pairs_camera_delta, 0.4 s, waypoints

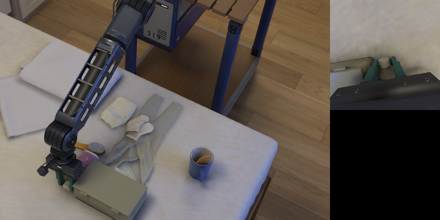R -328 247 1738, -4 75 66, -88 -34 32, 37. Camera 1548, 7 -63 -77

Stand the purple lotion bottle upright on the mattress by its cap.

position x=+0 y=+6 z=+6 rotation rx=-0.1 ry=+0.3 rz=+0.4 grip=-37
